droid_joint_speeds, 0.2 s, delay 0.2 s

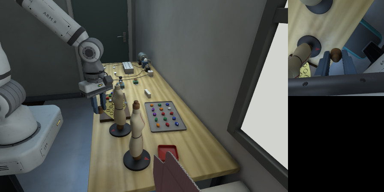R joints 2 1 134 0 44 -133, 394 -14 218, 1 0 -100, -76 -65 0, 24. Torso joints 560. Base. Camera 490 -572 562, 12 88 -47, 99 -13 1

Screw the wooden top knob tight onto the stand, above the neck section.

[-0.20, -0.10, -0.31, -0.01, 0.40, -0.51, 0.87, 0.000, 0.000, 0.000, 0.00]
